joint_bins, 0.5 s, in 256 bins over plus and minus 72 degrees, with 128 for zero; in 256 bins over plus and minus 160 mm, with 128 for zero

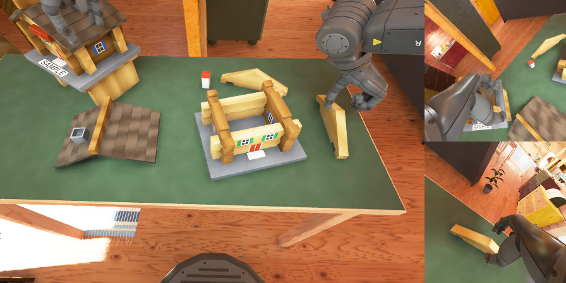R joints 128 37 -127 97 -93 98 -39, 526 -310 82, -1 0 -100, 0 -100 0, 53, tips 15 13 124, 23 80 125, 6 81 126, -10 40 66, -22 39 59. L joints 129 56 -95 97 93 -73 26, 559 258 249, 0 0 -100, -96 29 0, 54, tips 15 -12 125, 24 -81 126, 7 -81 126, -10 -41 66, -21 -39 60. Torso joints 172. Base. Camera 161 2 459, 55 1 -83, 2 -100 0

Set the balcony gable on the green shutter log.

121 127 126 128 123 123 134 105 128 133 128 129 121 128 128 121 128 128 128 128 128 128 128 128 128 128 128 128 128 128 142 128 128 128 128 128 128 128 128 128 128 128 128 128 128 128 128 128 128 128
